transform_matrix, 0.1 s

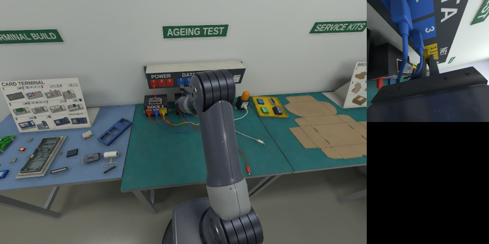R 701 -64 218, 72 -69 1, 0 2 100, 10. Base. Head -6 47. Camera 19 146 654, 68 -7 -73, -10 -99 0
matrix: 0.691 0.002 0.723 0.701 0.723 0.024 -0.691 -0.064 -0.019 1.000 0.015 0.218; gripper: 0.010
base: 0.000 0.000 0.000
head: -0.104 0.821

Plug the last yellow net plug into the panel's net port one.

matrix: 0.689 0.006 0.725 0.712 0.725 0.021 -0.689 -0.064 -0.019 1.000 0.010 0.218; gripper: 0.000
